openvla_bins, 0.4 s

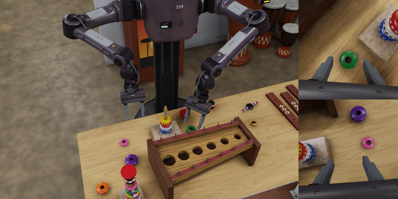R -64 75 1311, 11 94 32, -99 14 -7, 60. L 206 112 1343, -21 89 40, -81 -38 44, 63. Base. Camera 1085, -5 -71 -70

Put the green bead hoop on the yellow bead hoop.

89 184 125 130 130 130 139 127 129 129 127 128 128 146 128 128 128
